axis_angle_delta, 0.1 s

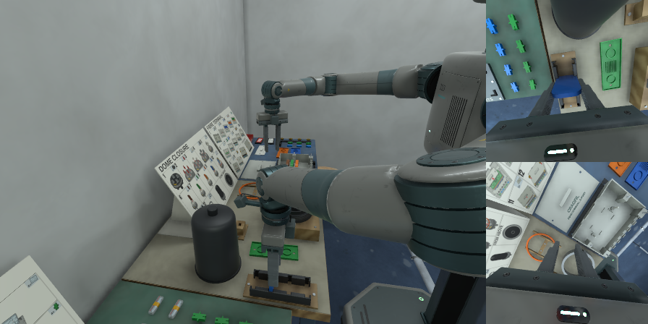R 643 -290 168, 0 0 -100, -92 -39 0, 39. L 568 310 70, 0 0 -100, -1 -100 0, 57. Base. Camera 522 796 601, 21 -89 -41, -98 -21 -4

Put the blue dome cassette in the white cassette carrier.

right position: 0.0 0.0 0.0
left position: 0.0 0.0 2.6; rotation: -0.65 -0.66 -0.37 0.1; gripper: 4.5
base: 0.0 0.0 0.0
